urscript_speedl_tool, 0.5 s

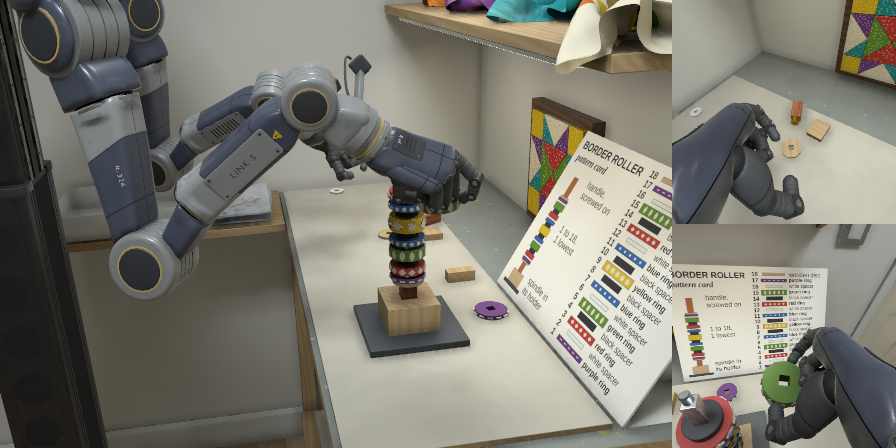R 123 301 862, 25 86 45, 93 -8 -36, 33, tips 15 14 111, 15 79 111, 6 45 63, -10 43 56, -22 42 51. L 25 383 1267, 42 88 -22, -46 -1 -89, 29, tips 16 -17 107, 16 -77 108, 7 -43 74, -10 -40 66, -22 -39 60. Base. Camera 544, -2 35 94, 100 5 0

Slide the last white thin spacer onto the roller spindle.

speedl(in_tool([0.111, -0.089, -0.087, 0.36, -0.07, -0.37]), a=5) # right
rq_move(207) # right
set_thumb([0.000, 0.000, 0.000]) # right
set_index([0.000, 0.000, 0.000]) # right
set_middle([0.000, 0.000, 0.000]) # right
set_ring([0.000, 0.000, 0.000]) # right
set_little([0.000, 0.000, 0.000]) # right
speedl(in_tool([-0.147, -0.181, 0.001, 0.25, -0.01, -0.47]), a=5) # left
rq_move(179) # left
set_thumb([0.000, 0.000, 0.000]) # left
set_index([0.000, 0.000, 0.000]) # left
set_middle([0.000, 0.000, 0.000]) # left
set_ring([0.000, 0.000, 0.000]) # left
set_little([0.000, 0.000, 0.000]) # left
set_base([0.000, 0.000, 0.000])
